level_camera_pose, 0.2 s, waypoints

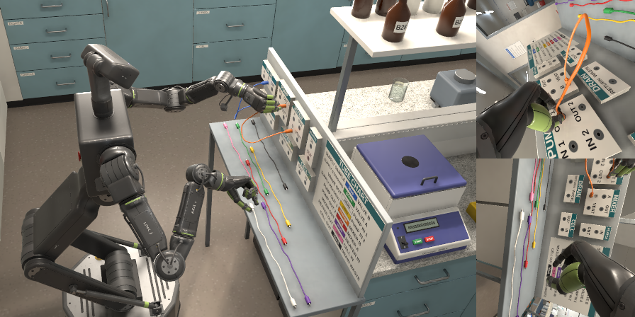R 133 1226 1176, 65 60 -46, 58 -1 81, 11, tips 15 28 125, 15 65 126, 7 44 74, -10 40 66, -21 39 60. L 228 1101 1576, 93 25 28, -29 0 96, 0, tips 16 -35 124, 16 -54 125, 6 -44 69, -10 -41 61, -21 -40 55. Base. Camera 1373, 5 66 75, 100 -7 0
R533807544565560454558499581011t500500500i500500500m500500500r500500500l500500500 L557775644593525528471500596000t500500500i500500500m500500500r500500500l500500500 B500500500

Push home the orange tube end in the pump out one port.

R534807544565560454558500581011t500499500l501499500 L559776646592525529471500596000t500493498i501504499m500499498r500499498l500499498
